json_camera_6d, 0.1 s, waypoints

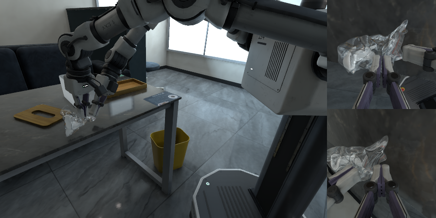R -257 10 636, -33 93 -15, 35 27 90, 0. L -271 12 579, -17 84 52, 56 -35 75, 2. Camera 1096, 4 -89 -45
{"right": {"position": [-0.257, 0.010, 0.636], "rotation": [-0.875, -0.244, 0.417, 0.351, 0.273, 0.896], "gripper": 0.000}, "left": {"position": [-0.271, 0.012, 0.579], "rotation": [-0.814, -0.415, 0.406, 0.556, -0.355, 0.752], "gripper": 0.002}}

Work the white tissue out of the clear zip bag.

{"right": {"position": [-0.265, 0.008, 0.639], "rotation": [-0.874, -0.245, 0.420, 0.356, 0.267, 0.896], "gripper": 0.000}, "left": {"position": [-0.271, 0.012, 0.579], "rotation": [-0.815, -0.415, 0.405, 0.555, -0.355, 0.752], "gripper": 0.000}}
